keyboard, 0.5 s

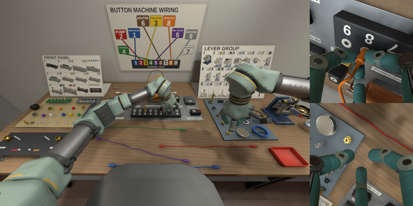R 338 397 291, 29 96 0, -96 29 0, 24, tips 0 -20 146, 18 10 147, -17 10 147. L 105 496 486, 33 90 29, -66 44 -61, 13, tips 0 14 143, 11 -10 145, -10 -10 145. Base. Head 0 42. Camera 547, 0 68 73, 100 0 0

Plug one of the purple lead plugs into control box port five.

R> a30 f12 s13 e1 L> a15 r45 s13 k1 e5 j4 thumb 0 1 1 index 3 0 1 middle -4 0 1
